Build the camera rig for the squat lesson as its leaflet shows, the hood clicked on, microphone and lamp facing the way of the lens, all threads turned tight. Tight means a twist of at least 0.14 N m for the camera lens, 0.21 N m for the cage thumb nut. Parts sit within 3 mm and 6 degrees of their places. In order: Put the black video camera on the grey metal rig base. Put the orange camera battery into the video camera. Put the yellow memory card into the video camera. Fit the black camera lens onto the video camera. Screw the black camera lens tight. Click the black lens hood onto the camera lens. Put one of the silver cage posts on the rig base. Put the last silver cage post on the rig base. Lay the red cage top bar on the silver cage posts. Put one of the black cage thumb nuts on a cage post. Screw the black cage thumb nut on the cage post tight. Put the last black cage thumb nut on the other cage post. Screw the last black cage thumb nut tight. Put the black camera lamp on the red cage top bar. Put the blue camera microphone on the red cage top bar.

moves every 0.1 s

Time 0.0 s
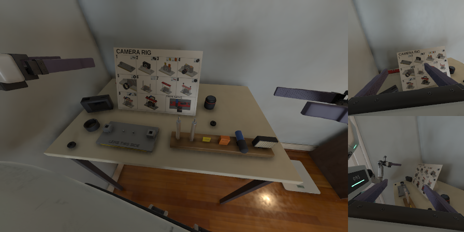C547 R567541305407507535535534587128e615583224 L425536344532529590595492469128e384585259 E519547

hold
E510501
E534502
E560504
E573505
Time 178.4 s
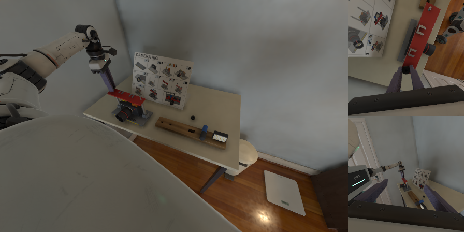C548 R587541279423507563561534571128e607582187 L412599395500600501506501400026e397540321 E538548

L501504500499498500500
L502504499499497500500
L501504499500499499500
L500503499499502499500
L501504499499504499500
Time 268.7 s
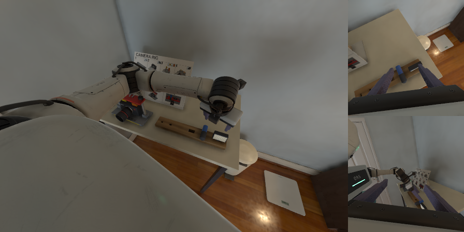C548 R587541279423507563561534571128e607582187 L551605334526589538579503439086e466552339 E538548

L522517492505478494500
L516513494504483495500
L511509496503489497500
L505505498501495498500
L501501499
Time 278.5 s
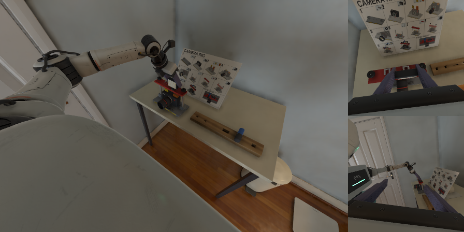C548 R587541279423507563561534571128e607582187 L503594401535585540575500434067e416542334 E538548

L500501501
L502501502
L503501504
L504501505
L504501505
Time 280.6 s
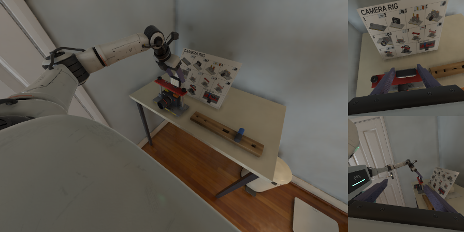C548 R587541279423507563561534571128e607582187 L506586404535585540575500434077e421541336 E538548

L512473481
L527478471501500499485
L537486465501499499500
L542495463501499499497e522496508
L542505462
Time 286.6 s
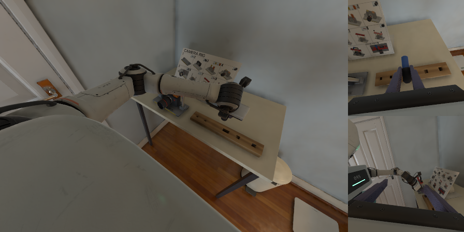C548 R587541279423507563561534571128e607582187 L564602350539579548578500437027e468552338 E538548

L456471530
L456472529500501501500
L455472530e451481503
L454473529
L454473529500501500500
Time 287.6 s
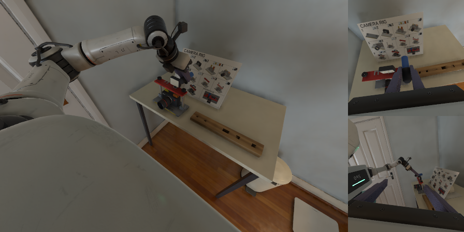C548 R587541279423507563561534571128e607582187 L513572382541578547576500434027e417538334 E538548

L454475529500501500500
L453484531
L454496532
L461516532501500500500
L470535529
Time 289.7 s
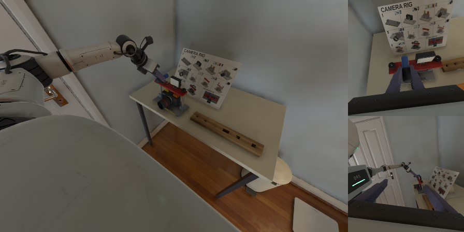C548 R587541279423507563561534571128e607582187 L483590407541578547575500434027e401539324 E538548

L507511507
L505512506
L501509502e502499502
L500505500e499496500
L500501500e500498500
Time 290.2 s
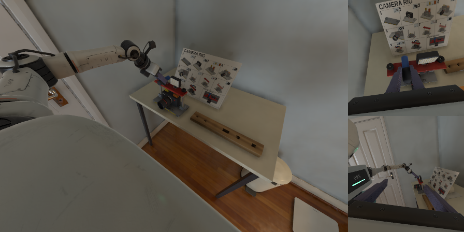C548 R587541279423507563561534571128e607582187 L485594409541578547575500434027e403539326 E538548

hold
hold
hold
L501501501
L502501503
L504501504
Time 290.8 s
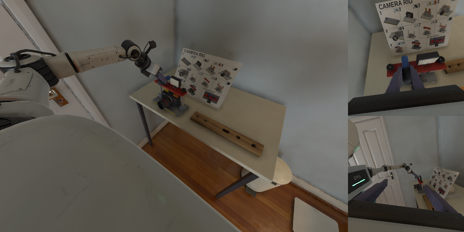C548 R587541279423507563561534571128e607582187 L486594410541578547575500434027e404539326 E538548

L504500505
L504500505
L504500505
L505500505
L505500506
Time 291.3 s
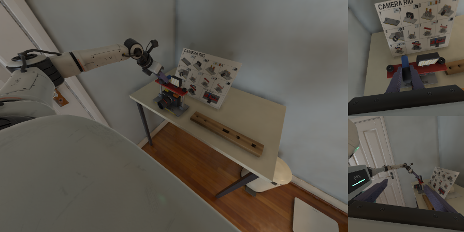C548 R587541279423507563561534571128e607582187 L488594412540579546575500434027e406540328 E538548

L506501507
L507501508
L500501501500500500500
L500501499501500499500
hold
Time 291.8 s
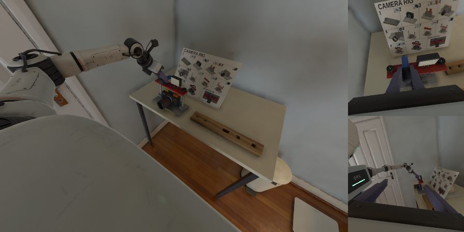C548 R587541279423507563561534571128e607582187 L487594412540579546575500434027e407540328 E538548

hold
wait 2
L502500501501500499500
L504501503
L505501505501501498500
L507501506
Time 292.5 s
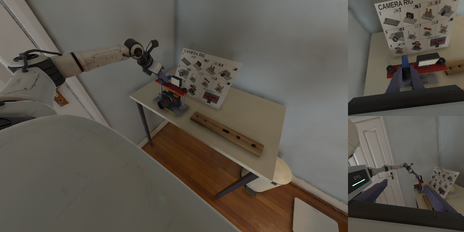C548 R587541279423507563561534571128e607582187 L488594412541579546575500433027e407540329 E538548

L508501508502500498500
L509501509502500498514
L508502508
hold
hold
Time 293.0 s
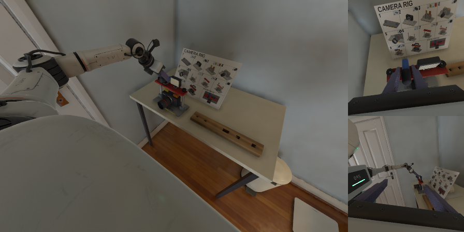C548 R587541279423507563561534571128e607582187 L490594414542578546574500433042e409541330 E538548

hold
hold
L498499500
L499500500
L501500500
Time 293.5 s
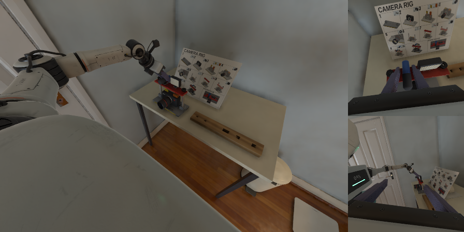C548 R587541279423507563561534571128e607582187 L490595414543577547574500433042e408541329 E538548

hold
hold
L498500498
L496500496
L495500495
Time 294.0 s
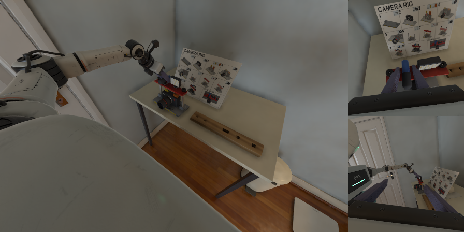C548 R587541279423507563561534571128e607582187 L489595414543577547574500433042e407540329 E538548

L496500495
L498500497
hold
hold
L500500500500500500460
L500500500500500500460
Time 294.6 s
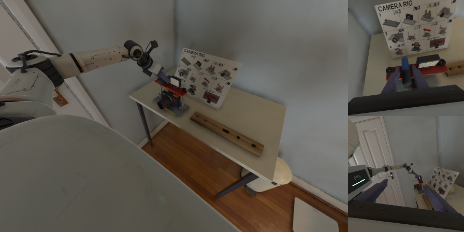C548 R587541279423507563561534571128e607582187 L488595412543577547574500433042e406540328 E538548

L500500500500500500460
hold
L500500500500500500469
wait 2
L501500502
L503500504
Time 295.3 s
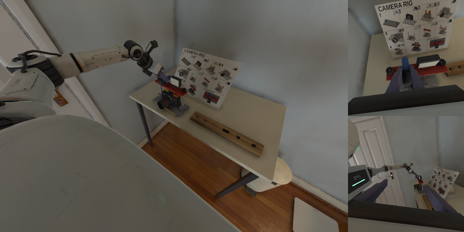C548 R587541279423507563561534571128e607582187 L488595413543577547574500433027e406540328 E538548

L504500504
L505500505
L505500505
L505501505501500499514
L505501505
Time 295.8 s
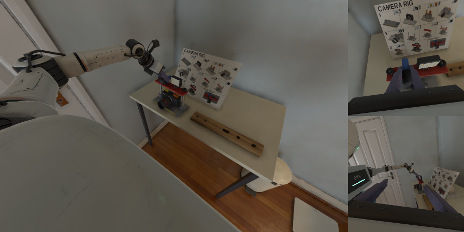C548 R587541279423507563561534571128e607582187 L489595414542578546574500433028e408541330 E538548

hold
hold
hold
hold
hold
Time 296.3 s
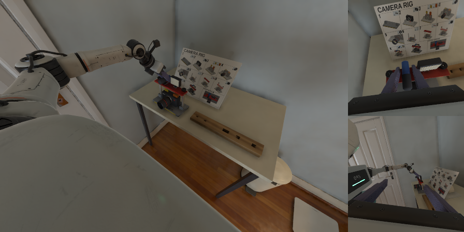C548 R587541279423507563561534571128e607582187 L490595415543577547574500433041e409541330 E538548

hold
hold
hold
hold
hold
L499500500
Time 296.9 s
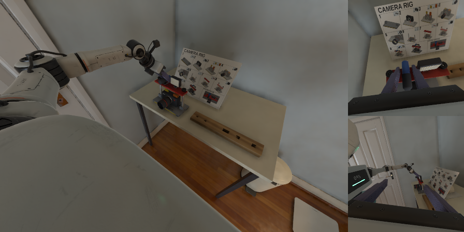C548 R587541279423507563561534571128e607582187 L490595415543577547574500433041e409541330 E538548

hold
hold
hold
L498500498
L497500496
L496500495
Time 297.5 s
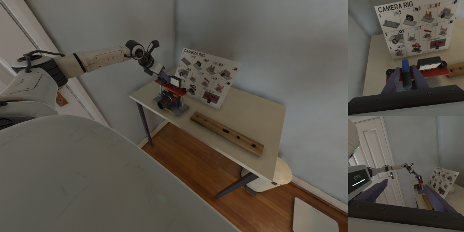C548 R587541279423507563561534571128e607582187 L490595414543577547574500433041e407541329 E538548

L495500495
L495500495
L496500496
hold
L500500499
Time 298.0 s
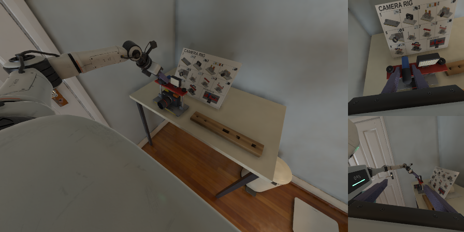C548 R587541279423507563561534571128e607582187 L487595412543577547574500433041e405540327 E538548

L500500499500500500460
hold
hold
hold
hold
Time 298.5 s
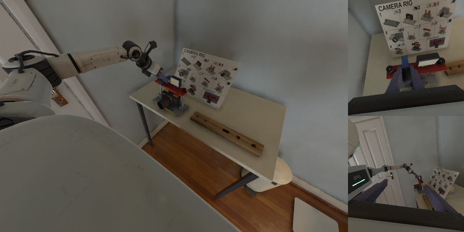C548 R587541279423507563561534571128e607582187 L487595411543577547574500433028e405540327 E538548

hold
L501500501
L502500502
L503500504
L504500505
L505500506
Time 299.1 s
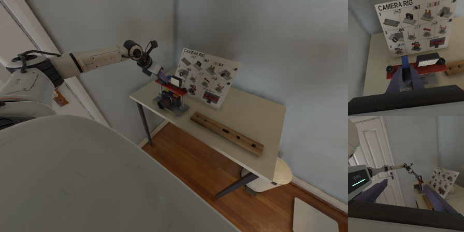C548 R587541279423507563561534571128e607582187 L488595412542578546574499433027e406540328 E538548

L506500507
L507500508
L508500509
L508501509502500499514
L507501508
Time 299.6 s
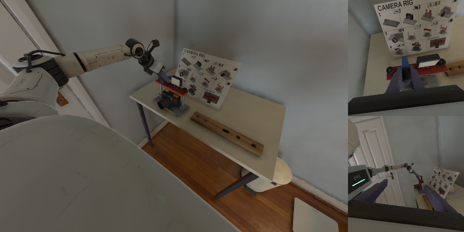C548 R587541279423507563561534571128e607582187 L489594414542579546574500433028e409541330 E538548

hold
hold
L502502502501499499500
hold
L498499499
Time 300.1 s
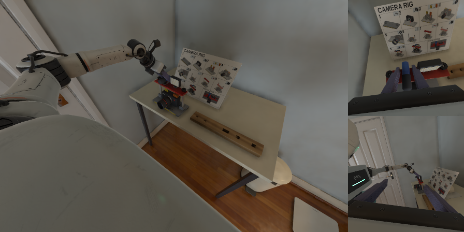C548 R587541279423507563561534571128e607582187 L491595415542577547575500433042e409541330 E538548

hold
L500500500
L501500500
hold
hold
L498500498
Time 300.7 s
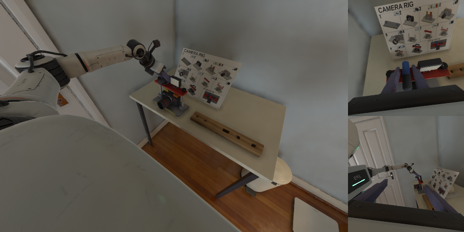C548 R587541279423507563561534571128e607582187 L490595415542577547575500433042e409541330 E538548

L496500496
L495500495
L496500495
L496500495
L496500496
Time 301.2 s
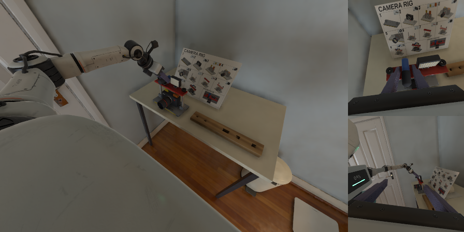C548 R587541279423507563561534571128e607582187 L488595412542577547575500433042e406540328 E538548

L497500497
hold
L500500500
L500500501500500500460
L500500500500500500460
L500500500500500500460
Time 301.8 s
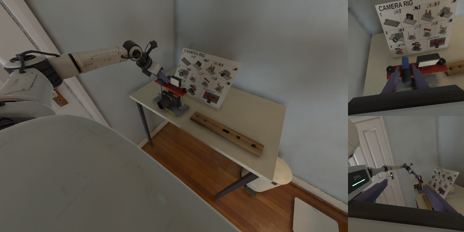C548 R587541279423507563561534571128e607582187 L487595412542577547575500433036e405540327 E538548

L500500500500500500464
hold
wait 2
L502500502
L503500503
L504500504
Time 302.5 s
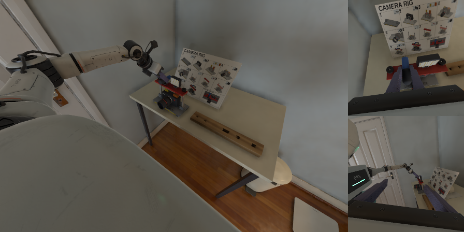C548 R587541279423507563561534571128e607582187 L488595412542578547575500433027e406540328 E538548

L505500505
L506500506
L507500507
L507501508
L508501508501500498515
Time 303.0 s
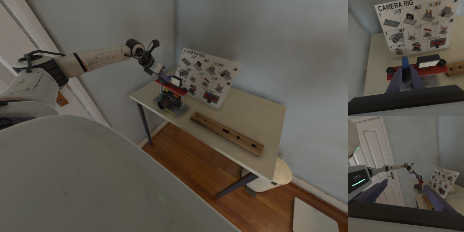C548 R587541279423507563561534571128e607582187 L489594414541578546575500433028e408541330 E538548

L507502507
hold
hold
hold
hold
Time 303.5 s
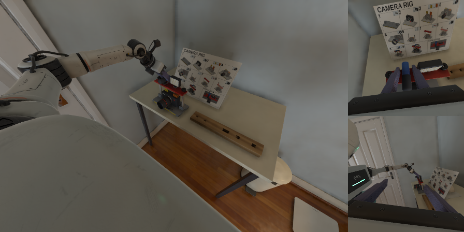C548 R587541279423507563561534571128e607582187 L491595415543578547574499433042e409541330 E538548

L498499500
hold
L500500500
hold
hold
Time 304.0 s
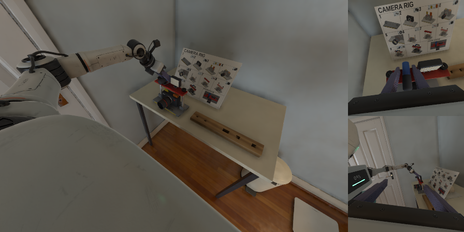C548 R587541279423507563561534571128e607582187 L491595415543577547575499433042e409541330 E538548

hold
L496500496
L492499491
L491499489
L491500490500499501500
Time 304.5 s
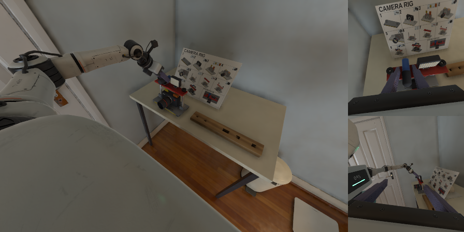C548 R587541279423507563561534571128e607582187 L488594412543577547575500433042e406540328 E538548

L495501494
L499500498500500500500
hold
L500500500
hold
L500500500500500500460
L500500500500500500460
L500500500500500500460
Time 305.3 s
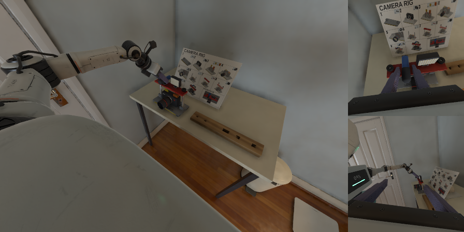C548 R587541279423507563561534571128e607582187 L487595411542577548575500434042e404540327 E538548

hold
L500500500500500500464
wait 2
L499501499
L498501499
hold
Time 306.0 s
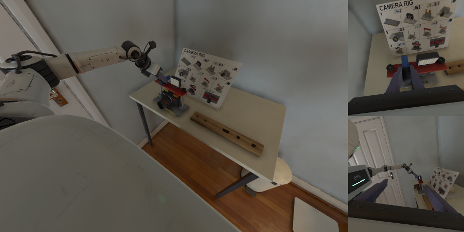C548 R587541279423507563561534571128e607582187 L486595411542577548575500434027e404540326 E538548

hold
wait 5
L500501502
L501501503
L503501504
L504501504
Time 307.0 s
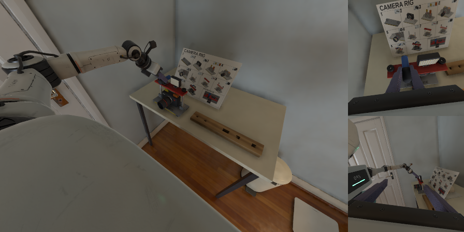C548 R587541279423507563561534571128e607582187 L487595412542577548575500434027e404540327 E538548

L505501504
L505501505
L506501506
L507501507
L500501500501500499500
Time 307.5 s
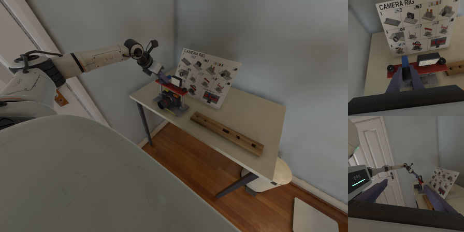C548 R587541279423507563561534571128e607582187 L487594413541578547575500434027e407541329 E538548

hold
hold
hold
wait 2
L501501500
L501501499
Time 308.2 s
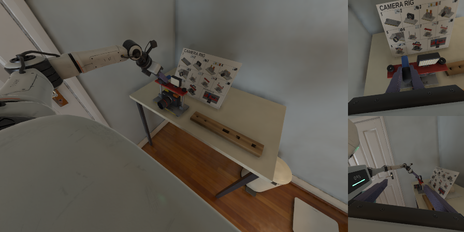C548 R587541279423507563561534571128e607582187 L487594412541578548575500434027e405540327 E538548

L500501498
L499501497
L499501499
L501501501500500500500
L503501503
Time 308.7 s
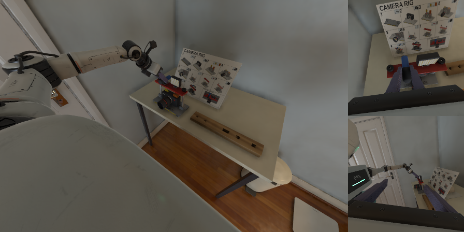C548 R587541279423507563561534571128e607582187 L487595411542577548575500434027e405540327 E538548

L504501504
L504501504
L504501504
L503501503
L503501503
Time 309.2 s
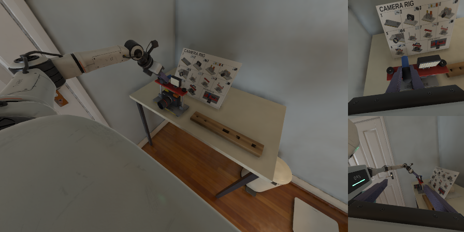C548 R587541279423507563561534571128e607582187 L488595413542577548575500434027e406541328 E538548

L504501504
L504501504
L503501503
L503501503
L503501503
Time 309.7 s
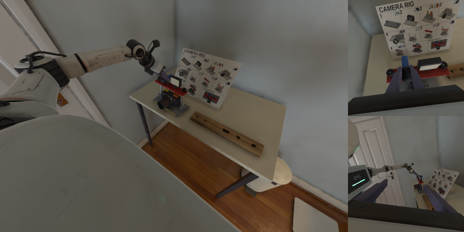C548 R587541279423507563561534571128e607582187 L490595415542577548575500434027e408541330 E538548

hold
hold
hold
L500501500500500500500
hold
hold
hold
L500500500
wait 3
L500500501500500500515
hold
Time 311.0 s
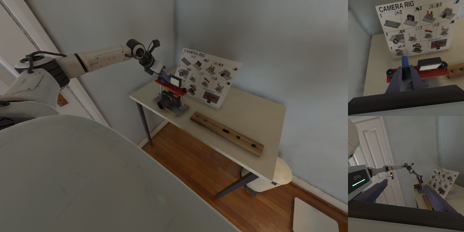C548 R587541279423507563561534571128e607582187 L490595415542578547575500434027e409541330 E538548

hold
hold
hold
hold
L500498499
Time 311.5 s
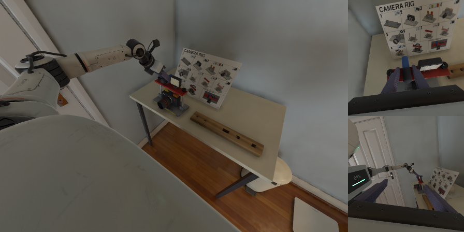C548 R587541279423507563561534571128e607582187 L490595415542578548575500434042e409541330 E538548

L499491498
L496483496
L492477491500500500503
L488474486500500500513
L482474479
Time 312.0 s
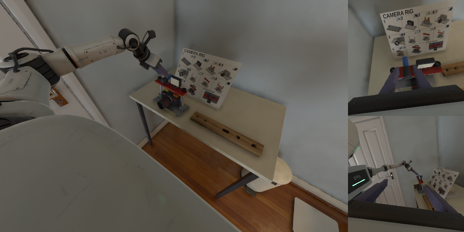C548 R587541279423507563561534571128e607582187 L486584410542577548575500434055e404539327 E538548

L477475474500500500517
L476479472
L478482474500501500504
L483487481
L489492488499500500500
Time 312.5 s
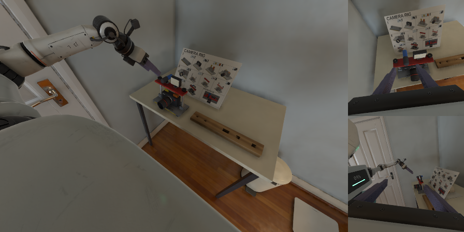C548 R587541279423507563561534571128e607582187 L474574397542577548575501434070e392534315 E538548

L495497494
hold
hold
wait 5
L501500501
hold
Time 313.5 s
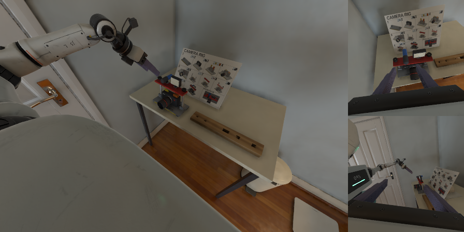C548 R587541279423507563561534571128e607582187 L474573396542577548575500434070e391533314 E538548

L500500500
hold
hold
L501502506
L502505515
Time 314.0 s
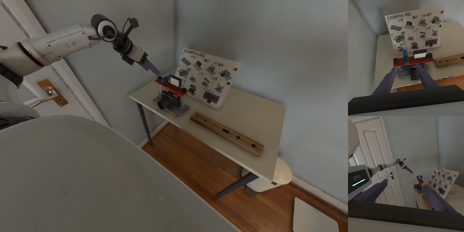C548 R587541279423507563561534571128e607582187 L474574398542577548575500434070e391534315 E538548

L503509526499500501500
L504512536498500501500
L504514541498500501500
L504514542499500502500
L505514541
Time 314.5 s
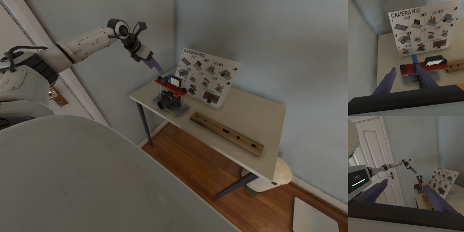C548 R587541279423507563561534571128e607582187 L476581418540580545575500433070e404538327 E538548

L507516538500499501500
L508519531e529503518
L509521523500499501500e524504512
L509521518
L509523514
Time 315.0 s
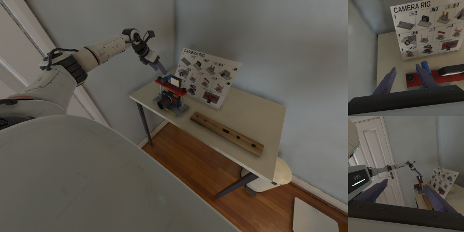C548 R587541279423507563561534571128e607582187 L481592432539581544575500434070e419542335 E538548

L507521509
L503517504
L500514501
L499513500
L499510499
